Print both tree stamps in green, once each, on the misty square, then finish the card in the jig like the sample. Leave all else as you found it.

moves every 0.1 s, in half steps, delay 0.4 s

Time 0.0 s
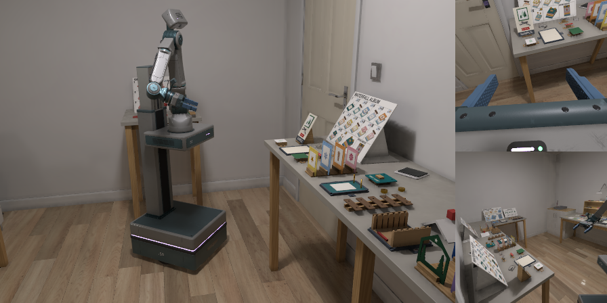C517 R460585738592538504503504400110e426501796

hold
B501500498
B503500494
B505500488
B507500482
B510500476
B513500471
B515500465
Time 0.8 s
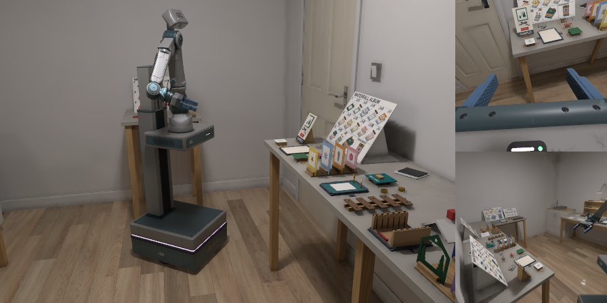C517 R460585737592538503502504400110e426501795

R499500499 B518499460
B520499454
B522499451
B524499447
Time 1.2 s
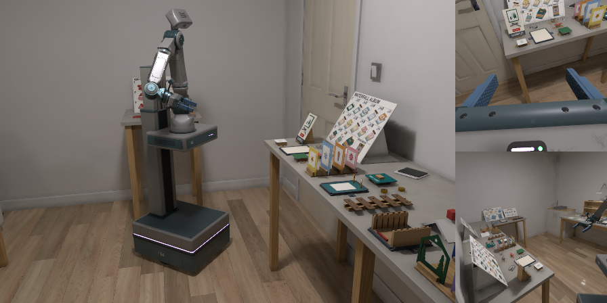C517 R457585731592538495493504400110e428501791

B526499442
B528498437
B529498433
B531498430
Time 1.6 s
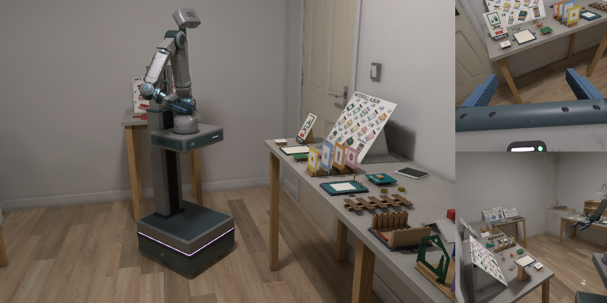C517 R451585722591538483480504402110e431501786

B532498428
B534497424
B535497421
B536497420
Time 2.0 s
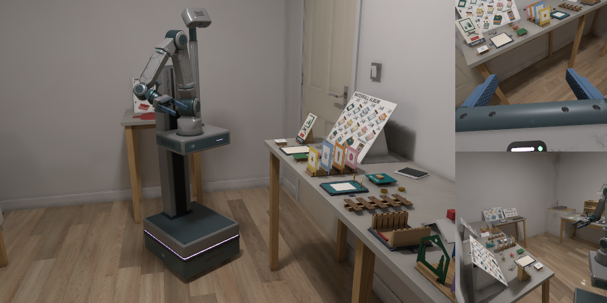C517 R441585710586538466462504408110e433501777

B536497419
B537497417
B538497416
B538496415
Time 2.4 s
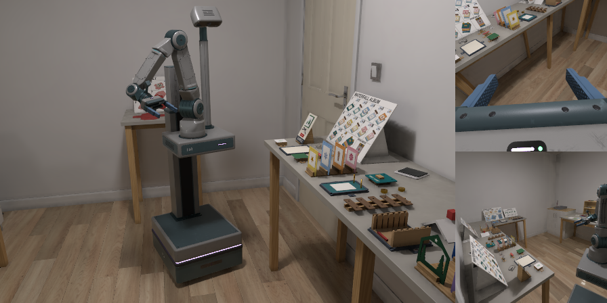C517 R426585698576538447441504419110e435501766

R499500501 B538496415
B538496417
B537497419
B537496418
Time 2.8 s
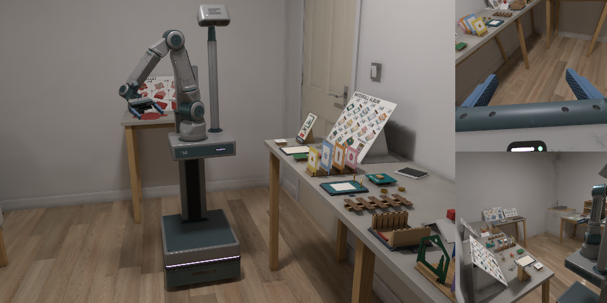C517 R408585689560538430423504437110e433501753

R500500500 B536496418
B536496421
B535497425
B534497427
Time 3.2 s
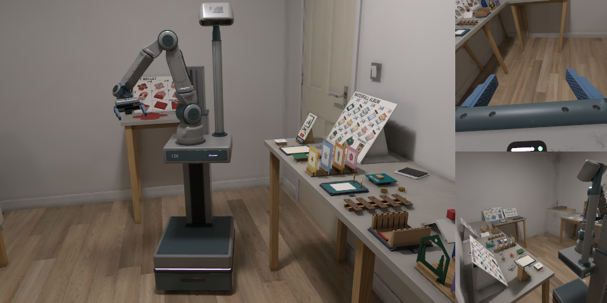C517 R384585686537538415408504462110e426501738

B532497428
B531497431
B529497435
B527497440
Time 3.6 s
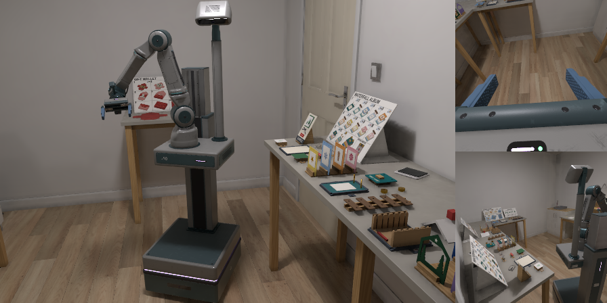C517 R367585688518538409402504482110e420501731

B525498444
B524498450
B522498454
B520498458
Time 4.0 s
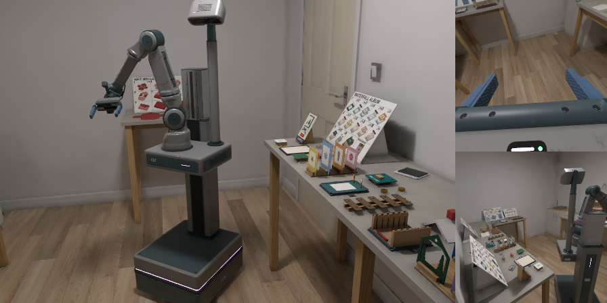C517 R351585694498538408400505504110e412501724

R500500500 B517498463
B515498468
B513499474
B510499479
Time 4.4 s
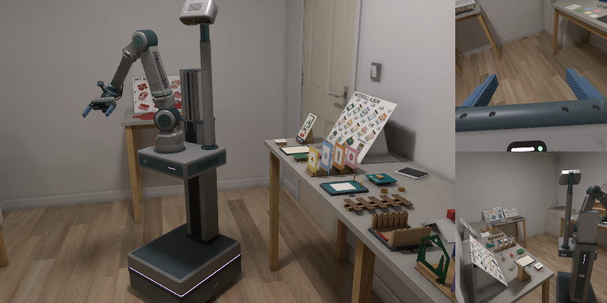C517 R339585701482538409402505521110e403501720

R501500499 B507499484
B505499487
B503499492
hold
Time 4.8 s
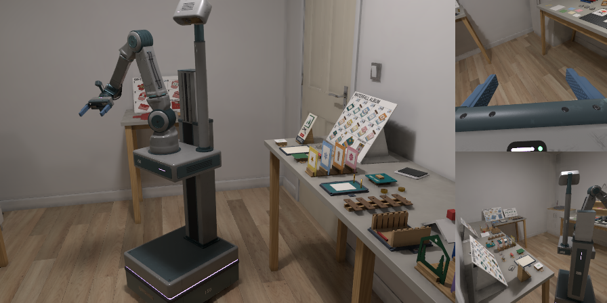C517 R333585704474538411405505530110e398501718

B501499502
B503499506
R499500499 B505499513
B507499520
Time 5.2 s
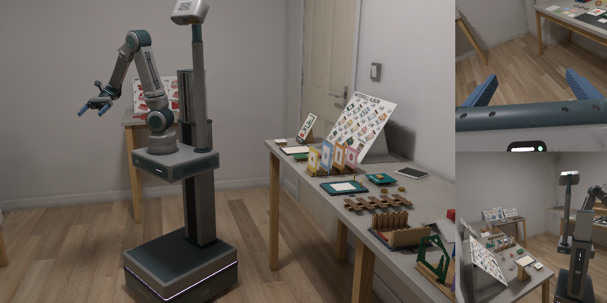C517 R331586705472538412405505532110e397501718

B509499526
B510499531
B512499536
R501500499 B514499542
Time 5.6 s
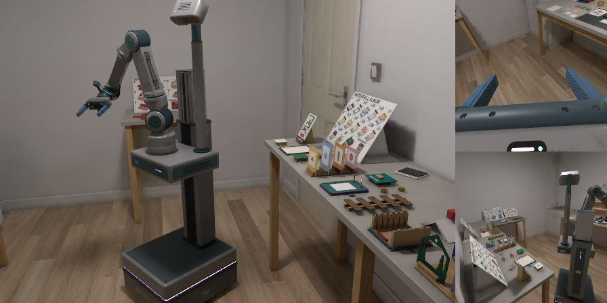C517 R331585702474538411405505530110e396501716

B515500548
B517500555
B519500558
R499500499 B520501563
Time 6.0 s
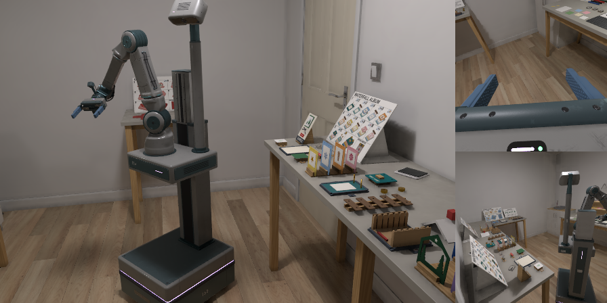C517 R329585692481538410403504523110e394501711

B521501569
B523501572
B524502575
B526502582
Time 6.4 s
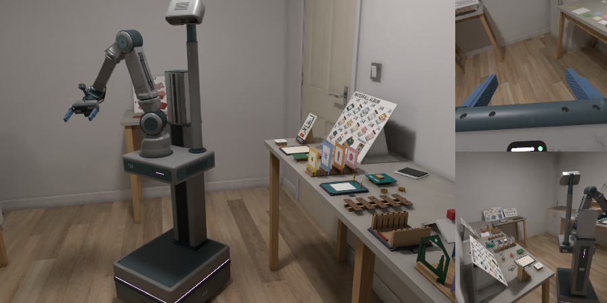C517 R328585673493538408401505510110e390501702

B527503584
B528503585
R501500499 B529503588
B530504588
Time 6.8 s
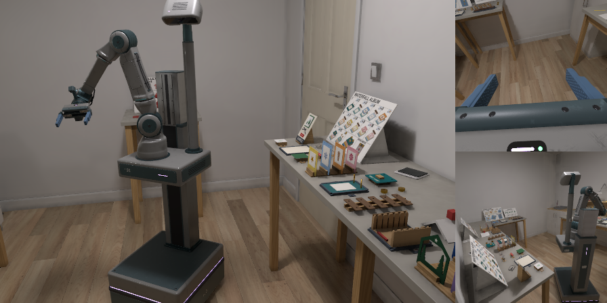C517 R332585646512538408401504489110e387501685

B531504590
B531504590
B532505590
B532505591
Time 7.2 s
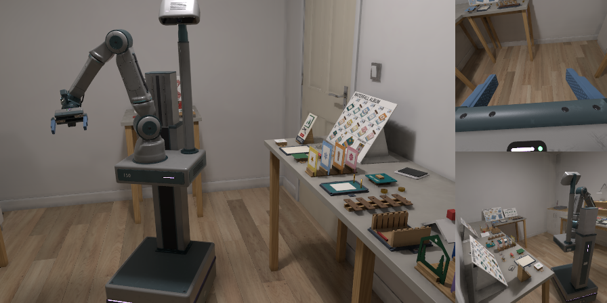C517 R344585616533538414406505466110e388501667

B533505588
B533505586
B533505586
B533505586
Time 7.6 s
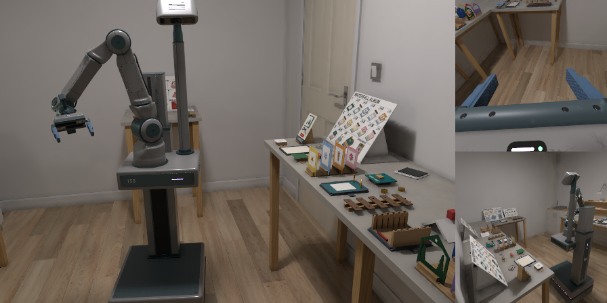C517 R365585588554538425418505443110e394501648

B533505584
B533505582
B532504581
B532504580
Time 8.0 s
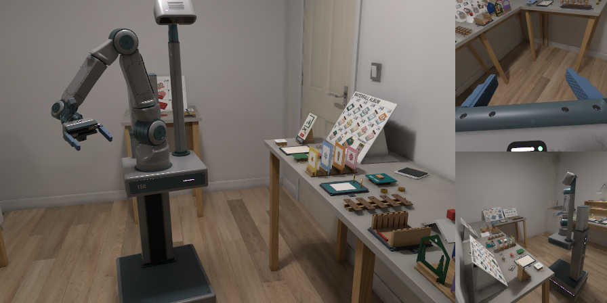C517 R393585565572538443437505423110e405501631

B532504581
B531504581
B530504579
B530504576
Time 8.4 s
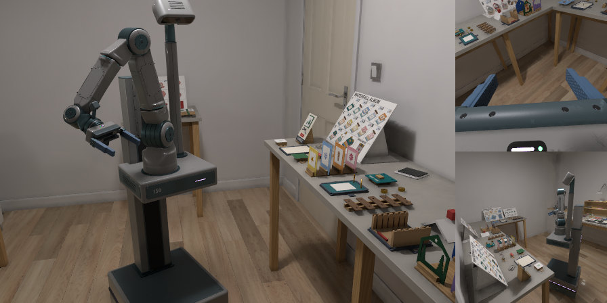C517 R425585550585538463459505409110e420501617

B529504573
B528504570
B527504566
B526503562
